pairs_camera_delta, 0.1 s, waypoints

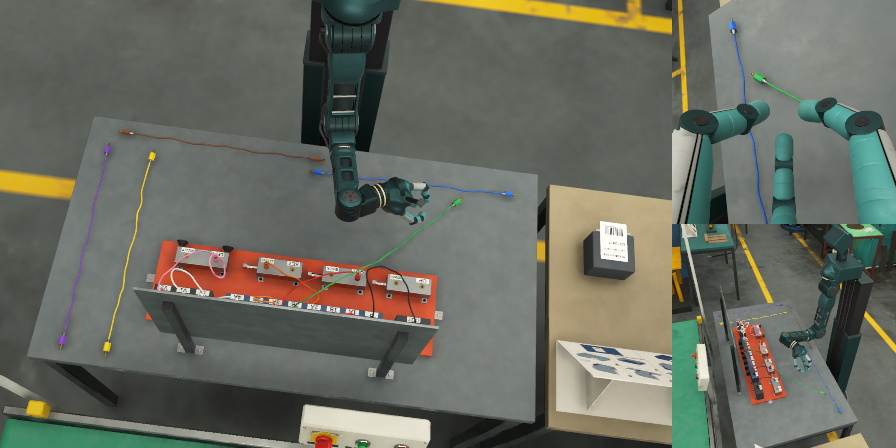R 224 -49 1980, 64 20 74, -62 70 35, 30, tips 0 -24 152, 20 12 153, -20 12 153. Base. Camera 1927, 6 -38 -92

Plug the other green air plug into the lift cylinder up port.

position x=+21 y=-6 z=+21 rotation rx=+8.8 ry=-1.5 rz=-3.7 grip=+1 index index_x=+0 index_y=+0 index_z=+0 middle middle_x=+0 middle_y=+0 middle_z=+0 | base forward=+1 left=+0 turn_left=+0.0
